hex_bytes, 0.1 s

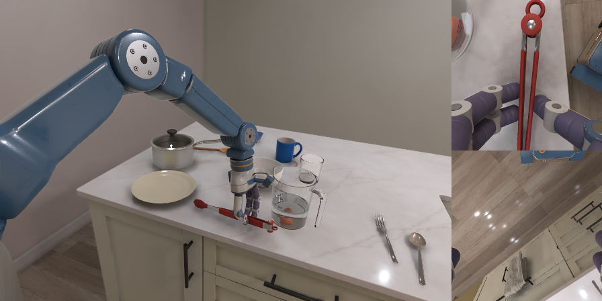R 306 187 82, 0 100 0, -50 0 87, 126, tips 0 -75 146, 12 74 147, -12 74 147. L 75 475 634, 14 98 -10, -55 -1 -84, 8, tips 0 13 144, 12 -12 146, -12 -12 144. Camera 1429, 1 40 92, 100 -3 0

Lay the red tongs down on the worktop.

8008008008008008000008008008008008008008008008007FE7FD8348018067F7FFF80085B82F8007A782F8007BC819
